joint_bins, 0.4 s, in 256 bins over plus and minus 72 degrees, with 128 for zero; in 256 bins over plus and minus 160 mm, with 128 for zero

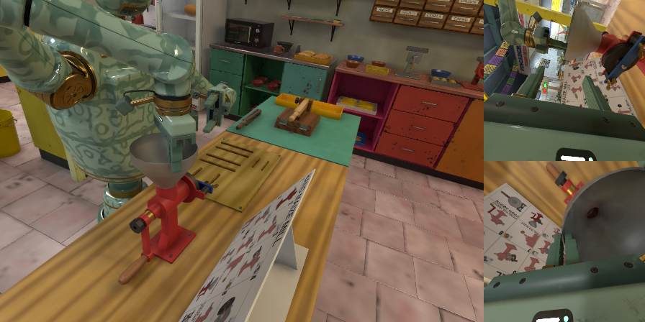R joints -18 135 25 119 -78 80 150, 391 -294 302, 0 0 -100, -75 66 0, 6. L joints 39 36 -48 132 88 -33 77, 354 -40 309, 14 -99 1, 0 -1 -100, 67. Torso joints 370. Base. Camera 645 -735 622, -21 83 -51, 95 30 10

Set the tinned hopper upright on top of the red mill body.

128 128 128 128 128 128 128 0 128 128 128 128 128 128 128 155 128 128 128 128
